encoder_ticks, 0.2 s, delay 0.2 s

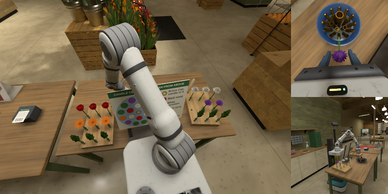R joints -27 41 113 -51 36 -59, 547 131 140, 23 -39 -89, -78 -62 7, 56. Torso joints 608. Base. Head -14 54. Camera -5 133 830, 57 -14 -81, -24 -97 0
1746,2514,3333,1471,2452,1379,56,608,0,0,2048,1892,2661

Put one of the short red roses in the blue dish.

1698,2444,3320,1600,2516,1283,59,608,0,0,2048,1893,2661
